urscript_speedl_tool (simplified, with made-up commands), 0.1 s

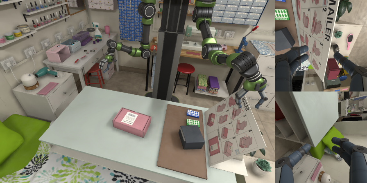R -292 712 1176, -42 52 -74, -26 -85 -46, 50, tips 0 -34 145, 12 33 146, -12 33 146. L 574 543 575, 8 97 -21, 95 -14 -27, 60, tips 0 39 145, 12 -38 147, -12 -38 147. Base. Camera 1156, 1 63 78, 100 -2 0

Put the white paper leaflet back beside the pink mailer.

right: speedl(in_tool([0.000, 0.000, 0.000, 0.00, 0.00, 0.00]), a=5)
right: rq_move(153)
right: set_thumb([0.000, 0.000, 0.000])
right: set_index([0.000, 0.000, 0.000])
right: set_middle([0.000, 0.000, 0.000])
left: speedl(in_tool([0.011, 0.041, 0.026, -0.01, 0.02, -0.04]), a=5)
left: rq_move(137)
left: set_thumb([0.000, -0.026, 0.000])
left: set_index([0.000, 0.020, 0.000])
left: set_middle([0.000, 0.027, 0.000])
set_base([0.000, 0.000, 0.00])
